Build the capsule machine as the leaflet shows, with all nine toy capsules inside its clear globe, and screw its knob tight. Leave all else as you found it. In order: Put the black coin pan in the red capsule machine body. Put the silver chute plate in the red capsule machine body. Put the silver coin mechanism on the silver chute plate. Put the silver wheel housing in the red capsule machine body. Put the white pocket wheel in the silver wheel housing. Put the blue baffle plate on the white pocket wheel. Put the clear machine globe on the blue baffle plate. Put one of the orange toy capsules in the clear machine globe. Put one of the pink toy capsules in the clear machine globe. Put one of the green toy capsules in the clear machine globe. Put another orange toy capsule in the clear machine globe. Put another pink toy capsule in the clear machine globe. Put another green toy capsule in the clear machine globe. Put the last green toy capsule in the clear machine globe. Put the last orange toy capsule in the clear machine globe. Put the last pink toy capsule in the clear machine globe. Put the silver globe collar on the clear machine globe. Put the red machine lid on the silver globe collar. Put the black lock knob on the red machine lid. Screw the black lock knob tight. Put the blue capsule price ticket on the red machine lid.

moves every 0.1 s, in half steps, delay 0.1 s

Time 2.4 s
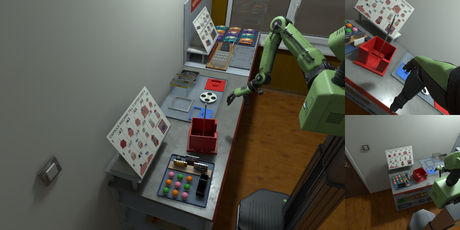C542 R595744543500600500404500526096t515488623i521606624m504606625r487607622e640635571

hold
B500500504
B500500514
B500500528
R497500498 B500500542
B500500553
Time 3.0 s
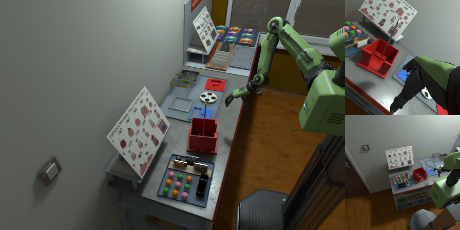C542 R589744537500600500402500520096t515488623i521606624m504606625r487607622e631635569

B500500563
B500500570
B500500576
R499498497 B500500578
B500500577
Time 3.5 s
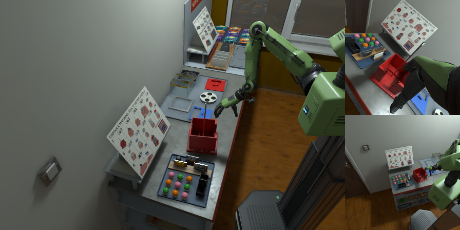C542 R570744513500600500400500494096t515488623i521606624m504606625r487607622e602634553

B500500574
B500500568
R502500501 B500500560
B500500549
B500500537
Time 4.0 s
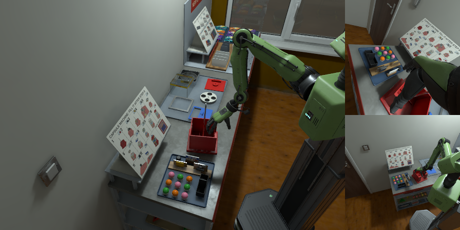C542 R558744486500600500404500471096t515488623i521606624m504606625r487607622e580634533

R501500503 B500500524
B501500510
B510500502
B525500499
B540500499
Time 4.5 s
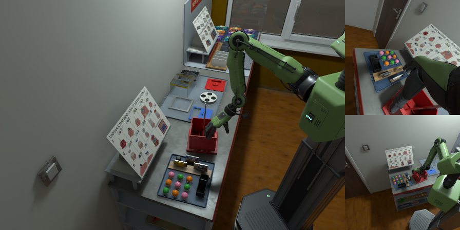C542 R554744480499600500406499467096t515488623i521606624m504606625r487607622e573635528

B546500500
B543500500
B530500500
R511496504 B513500501
B502500507
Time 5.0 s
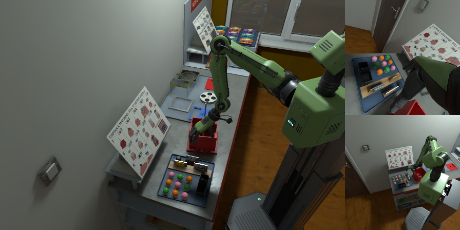C542 R534745474501600500406501467096t515488623i521606624m504606625r487607622e556635522

B498500519
R501498498 B499500533
B500500546
R492502493 B500500557
B500500566
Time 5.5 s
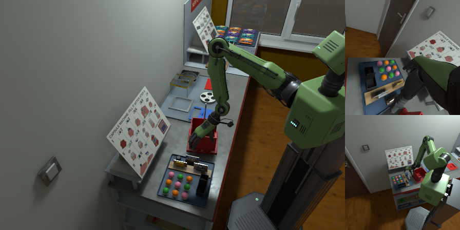C542 R532745459500600500411500455096t515488623i521606624m504606625r487607622e547634510

B500500572
B500500576
B500500579
B500500579
B500500577
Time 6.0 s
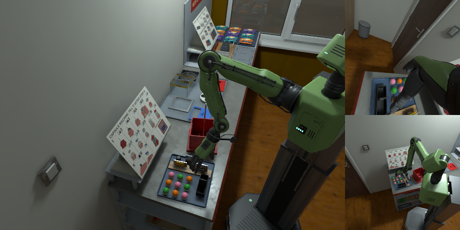C542 R533744425500600500426500432096t515488623i521606624m504606625r487607622e533634477

B500500572
B500500565
B500500556
B500500546
B500500534
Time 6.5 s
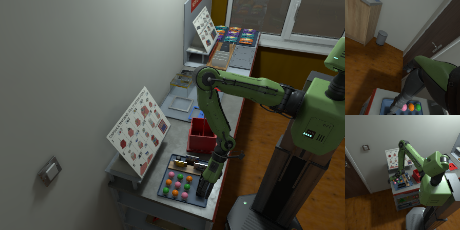C542 R540744398500600500444500417096t515488623i521606624m504606625r487607622e528634449

B500500521
R501500503
R500500504
hold
hold
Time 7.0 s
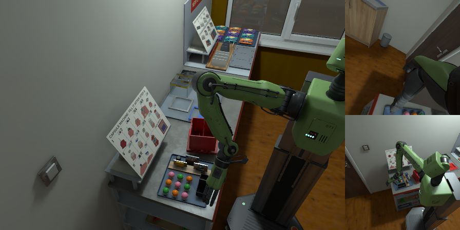C542 R542744395500600500447500415096t515488623i521606624m504606625r487607622e528635446

hold
hold
R498514520503496504500t500505501i500496501m500495500r500495500
R492528543508492507500t500512501i500488501m500488500r500488500
R488544567510488510500t500512501i500486501m500488500r500488500
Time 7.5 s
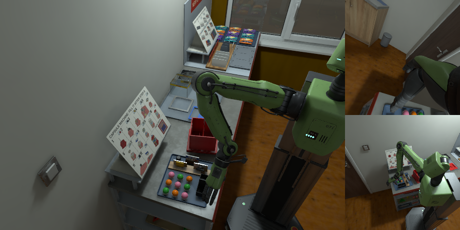C542 R541747399498600502449501414091t515494624i521599626m504600625r488601622e526639452

R488552578512484511500t500512500i500489500m500488500r500488500
R490556584514482512500t500512500i500489500m500488500r500488500
R493558583515482515500t500512500i500489500m500488500r500488500
R493560583516484516500t500512500i500489500m500488500r500488500
R493558578517484514500t500511500i500488500m500488500r500488500
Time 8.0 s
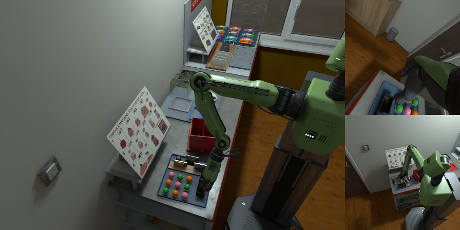C542 R538762420485598513461506408052t515513624i521580626m504581625r488581622e531662486

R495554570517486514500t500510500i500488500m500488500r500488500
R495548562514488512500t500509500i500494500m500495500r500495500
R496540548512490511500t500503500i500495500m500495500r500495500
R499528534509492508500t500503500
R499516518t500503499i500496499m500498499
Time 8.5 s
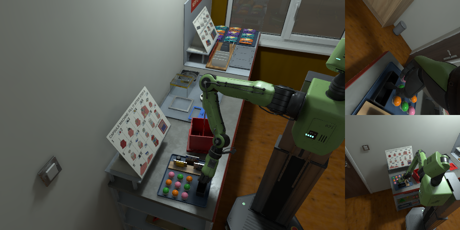C542 R536773435473594522470514406029t515524625i521568626m504569625r488569622e545678504

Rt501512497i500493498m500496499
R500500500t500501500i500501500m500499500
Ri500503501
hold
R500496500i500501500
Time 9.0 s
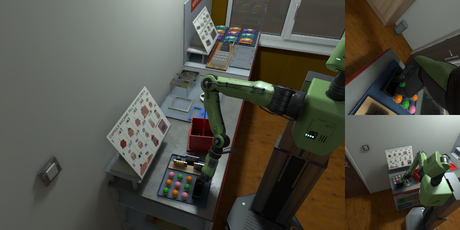C542 R536774436473594523470514406025t515527624i521567626m504567625r488568622e545678505

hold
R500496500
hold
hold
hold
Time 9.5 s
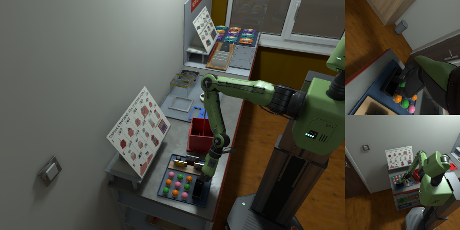C542 R536773436473594523470514406026t515526624i521567625m504567625r488568622e545678505

R500496500
R500484500e506492506
R500468500e506474506
R502454501e500458500
R502448501e497450498
R500452500e502456501
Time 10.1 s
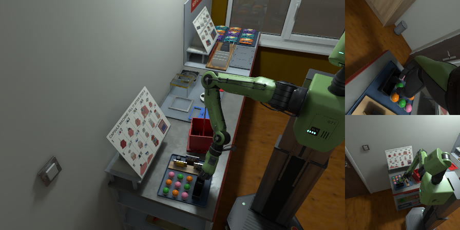C542 R536766436473593523470514406026t515526624i521567625m504567625r488568622e545669505

R500464500e504468505
hold
hold
hold
hold
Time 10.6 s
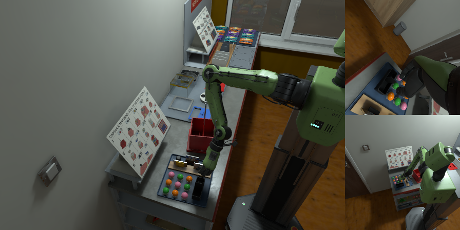C542 R536760436473594523470514406026t515526624i521567625m504567625r488568622e546665506

hold
B500500501
B500500510
B500500526
R499498497 B500500544
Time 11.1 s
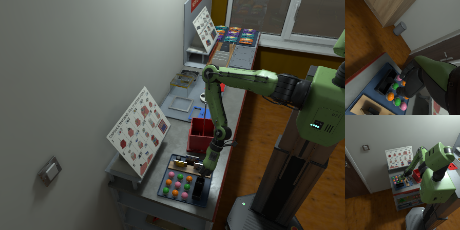C542 R536760434472594522472514405026t515526624i521567625m504567625r488568622e544665502

B500500555
B500500554
B500500543
B500500524
hold
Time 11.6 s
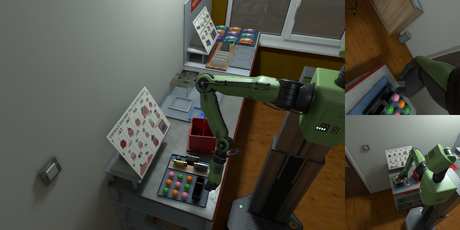C542 R540760414469594517488514402026t515526624i521567625m504567625r488568622e535664483

R501500503
hold
hold
hold
R500500500
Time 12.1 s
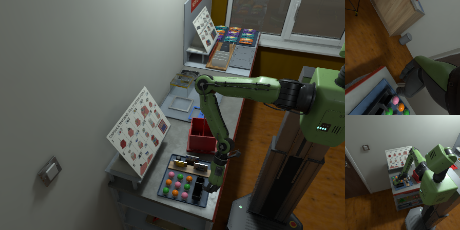C542 R540760414469594517489514402026t515526624i521567625m504567625r488568622e535665483

hold
hold
hold
R500502500
R496510503498502492500
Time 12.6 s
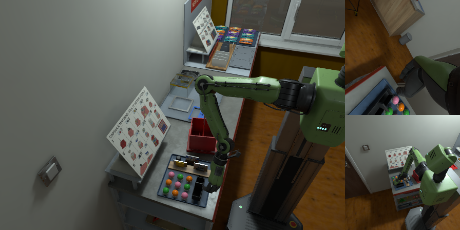C542 R540760414469594517489514402026t515526624i521567625m504567625r488568622e536665484

R493522508497502485500
R489532512494502478500
R485536515491504475500
R483536518491506472500
R481530521490506469500
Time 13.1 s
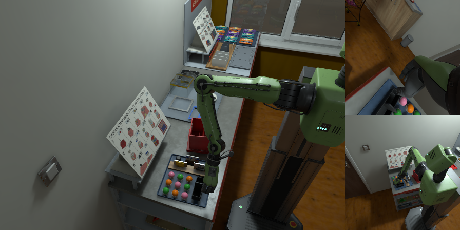C542 R537768417488599512488511401026t515526624i521567625m504567625r488568622e534662482

R481526526490504469500
R479520529490504469500
R481514530489506471500
R482506531491506472500
R485502531491504475500
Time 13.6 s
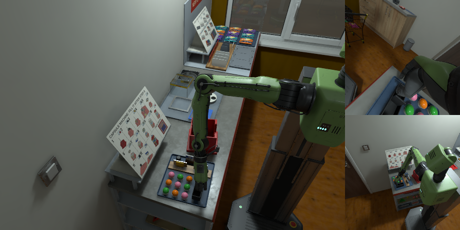C542 R533773424516599503486505401026t515526624i521567625m504567625r488568622e535662483

R486498529491504479500
R491498525493504484500
R494496519495504488500
R497498510497502494500
R499498502499500497500
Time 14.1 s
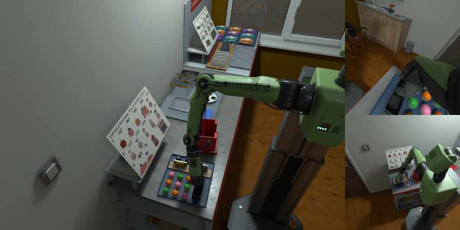C542 R531772430529596496483502401026t515526624i521567625m504567625r488568622e537664486

hold
hold
R504506497503500506500
R505512496507500513500
R505514496512500520500
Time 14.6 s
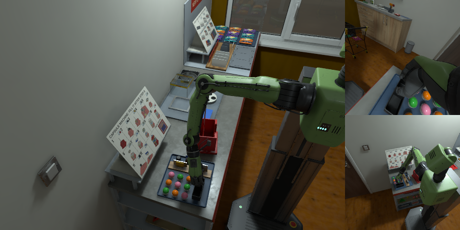C542 R531773429525597499483503401026t515526624i521567625m504567625r488568622e536664485

R503514495513500526500
R505510496515500527500
R505508498513498526500
R506506501511498522500
R503508504507500520500
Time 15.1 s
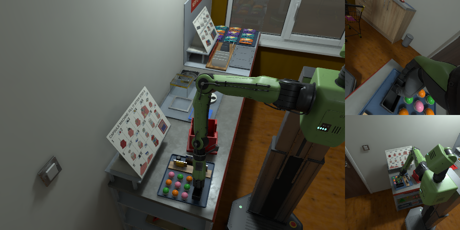C542 R531776429504599510482511402026t515526624i521567625m504567625r488568622e537664486

R503516504497500514500
R503524504486500508500
R503526504484502507500
R502524501489502508500
R503514499494502503500
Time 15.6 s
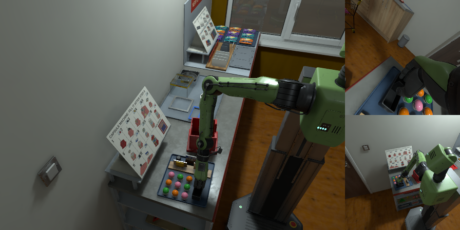C542 R532782430494600503481501402026t515526624i521567625m504567625r488568622e547675495

hold
R499500497500500500500
Rt500504500i500496500m500496500r500495500
Rt500505500i500495500m500495500
Rt500505500i500495500m500495500r500494500
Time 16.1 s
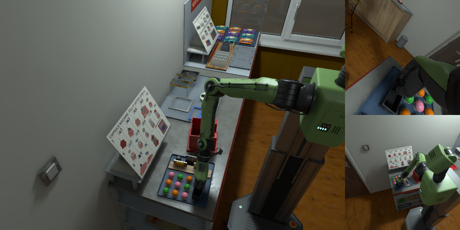C542 R531782430494600502480500402020t515529624i521564625m504564625r488564622e549676496

Rt500504500i500495500m500495500r500495500
Rt500504500i500495500m500495500r500495500
Rt500504500i500495500m500495500r500494500
Rt500504500i500495500m500495500r500494500
Rt500504500i500495500m500495500r500494500
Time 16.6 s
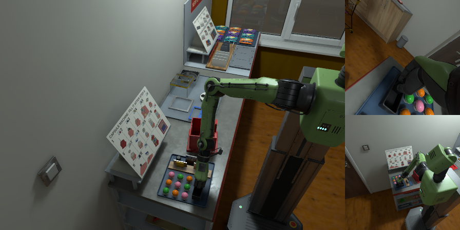C542 R532782429494600502480500402006t515535624i521557626m504556625r487555622e549676496

Rt500504500i500494500m500495500r500495500
Rt500505500m500496500
Rt500504498i500497498m500499499r500496500
Rt501510496i499494497m500498498
Rt502517493i499491496m500497497r501497498
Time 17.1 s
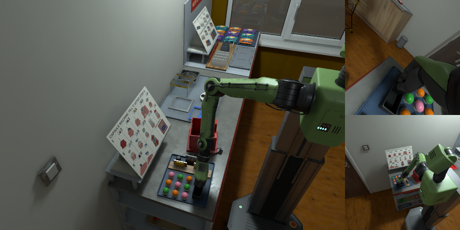C542 R531782429494600502480500402000t515537624i521553625m504552625r487550623e548676496

Ri499491496r501497498
R500498500t501517494i499490496m500496499
R500490500504500497500t501516494r500499499
R498482499507498495500
R499474497515498494500i500489496m501497498
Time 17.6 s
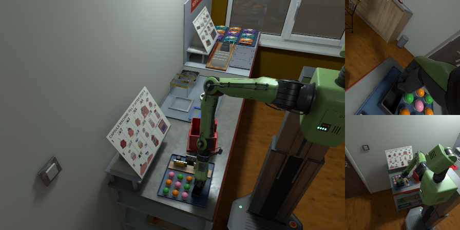C542 R531781430495600504481503402000t516539624i520554626m504552625r488549621e545673494

R497470496519500495500
R501472494522502501500
R504476493521504507500
R505480496518506512500
R503482499515506513500
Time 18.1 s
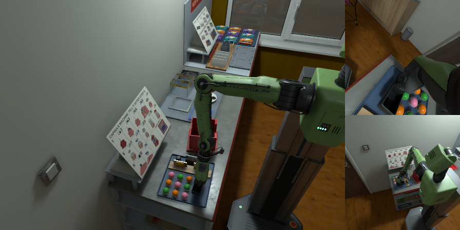C542 R531774429493597522478520405000t516539624i521554626m504552625r488550621e534661482

R502488501509504508500
hold
hold
hold
R497500489495500497500
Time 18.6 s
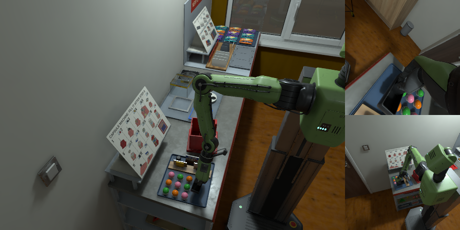C542 R531773429490596526475523406000t516539624i521554626m504552625r488550621e532659479

R493500475488498493500
R489498466482496492500
R483496461478494490500
R471490458476490489500
R457486458475488491500
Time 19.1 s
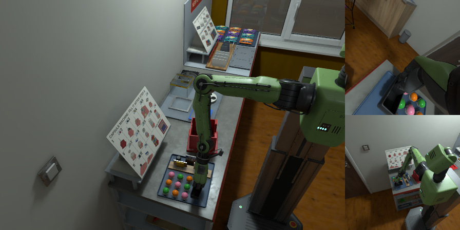C542 R528772420497599510481509402000t516539624i521554626m504552625r488550621e534661481

R438478463479486493500
R422472475484484496500
R412466490490482497500
R410462500496484500500
R411456507498484499500
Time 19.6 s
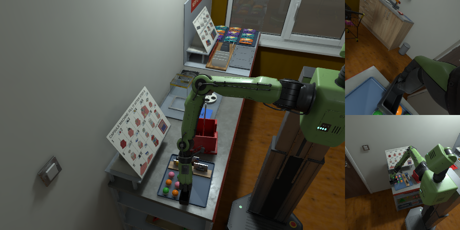C542 R508764415501600497495497400000t516539624i521554626m504552625r488550621e530658475

R414450514500486500500
R421446518499488497500
R431440521499490493500
R446440523499494490500
R460444521498496487500
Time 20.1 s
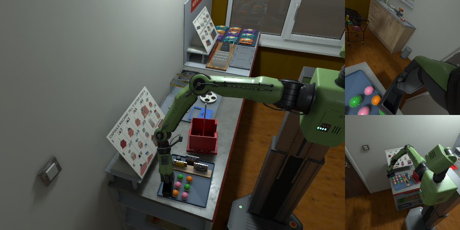C542 R488750419506600497505496400000t516539624i521554626m504552625r488550621e527652468

R473452519498498487500
R482464515499498490500t500516494i499488495r500499500
R493478508
hold
hold
